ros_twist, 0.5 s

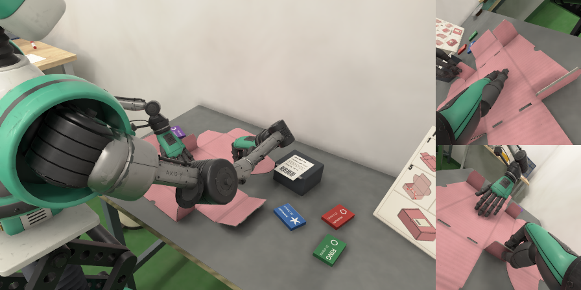R 562 -107 839, -1 16 -99, 1 99 16, 0, tips 15 38 125, 21 50 126, 4 52 124, -13 50 122, -28 49 109. L 434 104 785, 0 14 -99, 0 99 14, 29, tips 55 -104 74, 26 -143 97, 4 -153 101, -18 -145 97, -40 -123 85. Base. Camera -118 -643 1510, 61 56 -56, 68 -73 0

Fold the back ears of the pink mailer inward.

right_twist: {linear: {x: -0.053, y: 0.010, z: 0.022}, angular: {x: 0.00, y: -0.44, z: 0.00}}
right_gripper: {position: 0.000}
right_thumb: {thumb_x: 0.000, thumb_y: 0.000, thumb_z: 0.000}
right_index: {index_x: 0.000, index_y: 0.000, index_z: 0.000}
right_middle: {middle_x: 0.000, middle_y: 0.000, middle_z: 0.000}
right_ring: {ring_x: 0.000, ring_y: 0.000, ring_z: 0.000}
right_little: {little_x: 0.000, little_y: 0.000, little_z: 0.000}
left_twist: {linear: {x: 0.000, y: 0.000, z: 0.000}, angular: {x: 0.00, y: 0.00, z: 0.00}}
left_gripper: {position: 0.015}
left_thumb: {thumb_x: 0.000, thumb_y: 0.000, thumb_z: 0.000}
left_index: {index_x: 0.000, index_y: 0.000, index_z: 0.000}
left_middle: {middle_x: 0.000, middle_y: 0.002, middle_z: 0.002}
left_ring: {ring_x: 0.000, ring_y: 0.000, ring_z: 0.000}
left_little: {little_x: 0.000, little_y: 0.000, little_z: 0.000}
cmd_vel: {linear: {x: 0.000, y: 0.000}, angular: {z: 0.000}}
